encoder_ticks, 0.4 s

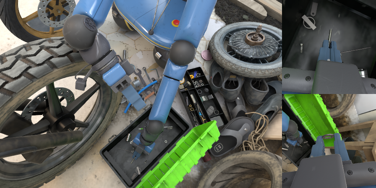R joints -40 71 32 45 -73 -127, 567 397 493, -12 80 -59, 30 60 74, 24. L joints 29 35 24 20 -24 -30, 632 486 22, 57 15 -81, 26 -97 0, 4. Torso joints 15. Camera 689 510 949, -29 -26 -92, -75 66 6
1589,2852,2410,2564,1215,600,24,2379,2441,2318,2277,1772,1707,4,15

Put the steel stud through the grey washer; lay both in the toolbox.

1589,2851,2412,2564,1214,601,0,2383,2378,2478,2233,1680,1753,0,15
